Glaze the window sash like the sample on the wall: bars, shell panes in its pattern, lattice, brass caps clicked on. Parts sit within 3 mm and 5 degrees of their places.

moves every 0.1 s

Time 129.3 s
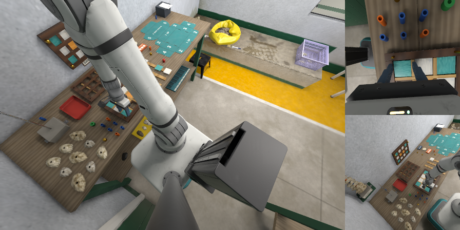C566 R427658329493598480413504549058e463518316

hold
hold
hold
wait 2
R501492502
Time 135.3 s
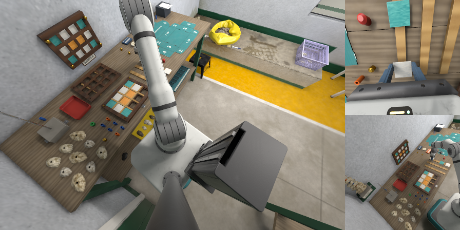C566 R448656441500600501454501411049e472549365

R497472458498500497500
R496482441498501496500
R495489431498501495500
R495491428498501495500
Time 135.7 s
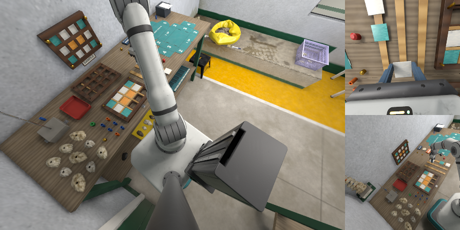C566 R446647421505600499453502412049e472534352

R495492427498500495500
R494493427498501495500
R494497427498501495500
R494501428498501495500
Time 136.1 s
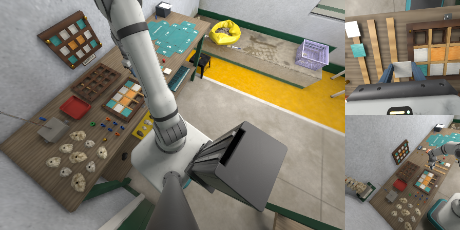C566 R444645392511599498452503412049e471523335

R495505428498500496500
R494507428497501496500
R494508428497501495500
R494509430498501495500
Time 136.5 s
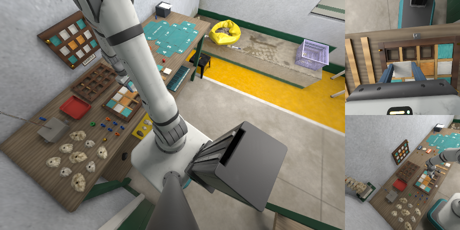C566 R441647364517598495451504413049e469518322

R496512439498500496500
R497516453498500497500
R498516474
R498514489
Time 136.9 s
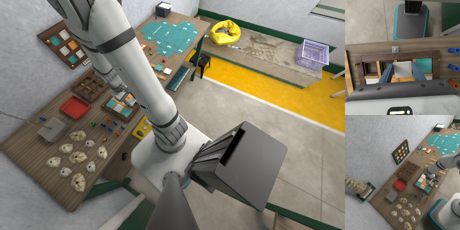C566 R440653344522597493452505413049e465517316

R500508498
hold
R499500500
hold
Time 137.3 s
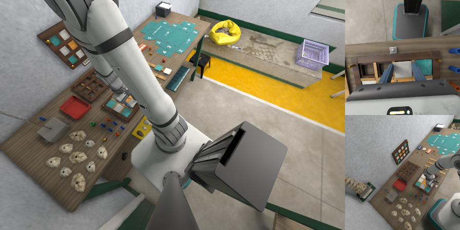C566 R439655344522597493452504413049e463518317

hold
hold
hold
R500502500
R500503500
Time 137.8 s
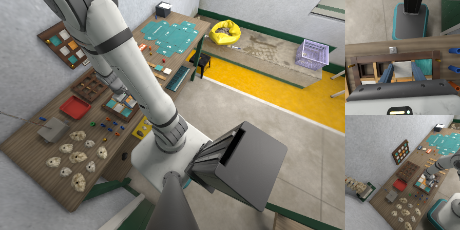C566 R439655344522597493452504413049e463518317

R499505500
R499506499
R498506499
R498504499
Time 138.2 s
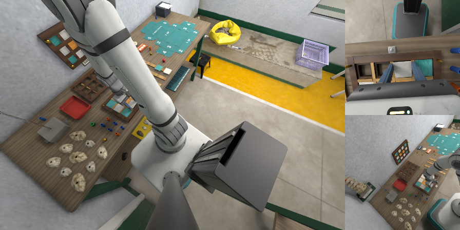C566 R439658343522597493452504413049e461519318

R498502500
R499501500500500500510
R499501500500500500507
hold
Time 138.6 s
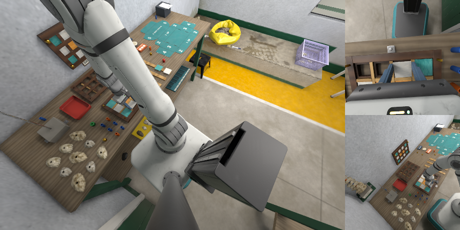C566 R438658343522597493452505413053e460520319

hold
hold
hold
R501492501
R503484505
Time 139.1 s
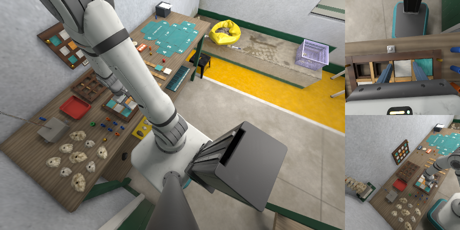C566 R438658343522597493452504413056e461519318

R509479517501500502500
R516479531501500503500
R524483546501500504500
R529487554502500505500
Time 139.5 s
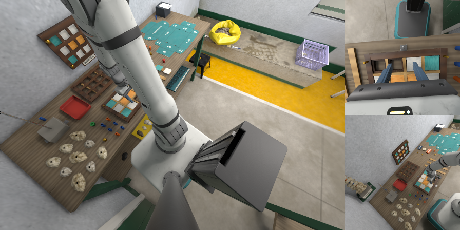C566 R444649354518598494451504413056e470516319

R532491558502500505500
R532493558502500505500
R535496556502501504500
R539500554502501504500
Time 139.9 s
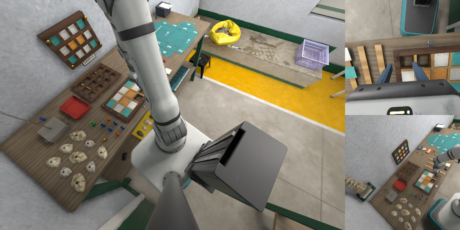C566 R457646377511599496451502413056e478517326

R543504552502500504500
R545507550502500504500
R546507549502500504500
R546507549502500503500
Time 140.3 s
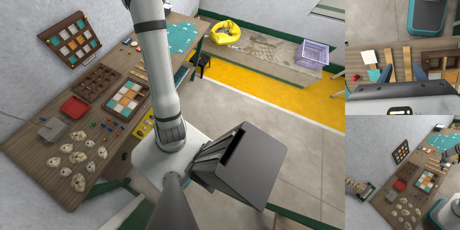C566 R475648397505600498450501413056e486521337

R545508548502500503500
R542508545502500503500
R533507535502500503500
R522506523
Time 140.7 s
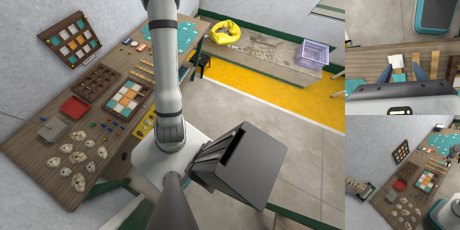C566 R492651414501600500450500413056e494527348

R510503511
R504501504
hold
hold
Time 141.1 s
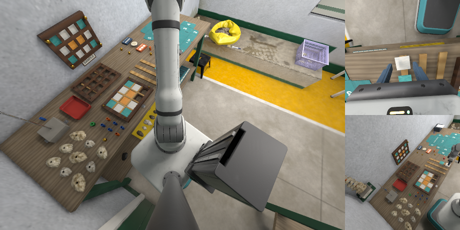C566 R495652417500600500450501413056e496529350

hold
R499500500
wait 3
R500506500500499500500
R501513500500497500500
